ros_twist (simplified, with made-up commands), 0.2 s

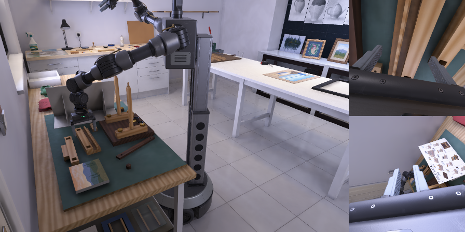R 549 -278 717, 60 62 -51, 0 -63 -78, 28. L 608 299 73, 0 -1 -100, 88 48 0, 102. Base. Camera 211 1500 736, -9 -90 -43, -100 9 1

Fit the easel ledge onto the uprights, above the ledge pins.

right_twist: {linear: {x: 0.000, y: 0.000, z: 0.000}, angular: {x: 0.00, y: 0.00, z: 0.00}}
right_gripper: {position: 0.028}
left_twist: {linear: {x: 0.001, y: -0.001, z: -0.006}, angular: {x: 0.00, y: 0.00, z: -0.04}}
left_gripper: {position: 0.102}
cmd_vel: {linear: {x: 0.000, y: 0.000}, angular: {z: 0.00}}
